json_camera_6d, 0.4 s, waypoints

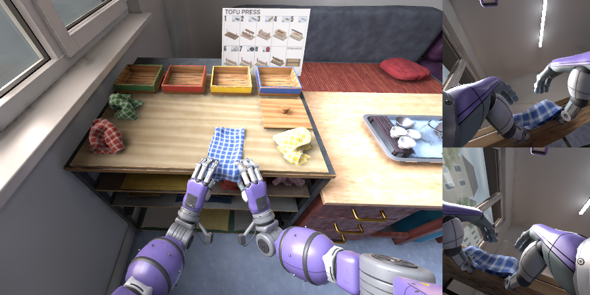R 57 78 619, -40 -63 67, 0 -73 -68, 65, tips 15 5 124, 21 85 125, 4 85 125, -12 86 121. L -21 77 622, 45 -60 66, -1 73 68, 64, tips 15 -6 125, 21 -84 125, 4 -85 126, -13 -86 122. Base. Head 0 50. Camera 541, 0 -64 -77
{"right": {"position": [0.057, 0.078, 0.619], "rotation": [-0.918, 0.268, -0.292, 0.005, -0.729, -0.684], "gripper": 0.065, "thumb": [0.015, 0.005, 0.124], "index": [0.021, 0.085, 0.125], "middle": [0.004, 0.085, 0.125], "ring": [-0.012, 0.086, 0.121]}, "left": {"position": [-0.021, 0.077, 0.622], "rotation": [0.892, 0.311, -0.327, -0.006, 0.734, 0.680], "gripper": 0.064, "thumb": [0.015, -0.006, 0.125], "index": [0.021, -0.084, 0.125], "middle": [0.004, -0.085, 0.126], "ring": [-0.013, -0.086, 0.122]}, "base": [0.000, 0.000, 0.000], "head": [0.002, 0.872]}

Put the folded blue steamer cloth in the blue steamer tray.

{"right": {"position": [0.057, 0.077, 0.608], "rotation": [-0.918, 0.268, -0.292, 0.005, -0.729, -0.684], "gripper": 0.052, "thumb": [0.015, 0.005, 0.124], "index": [0.021, 0.074, 0.125], "middle": [0.004, 0.073, 0.125], "ring": [-0.012, 0.075, 0.121]}, "left": {"position": [-0.021, 0.075, 0.611], "rotation": [0.892, 0.311, -0.327, -0.005, 0.732, 0.681], "gripper": 0.059, "thumb": [0.015, -0.002, 0.125], "index": [0.021, -0.080, 0.125], "middle": [0.004, -0.080, 0.126], "ring": [-0.013, -0.076, 0.122]}, "base": [0.000, 0.000, 0.000], "head": [0.001, 0.872]}
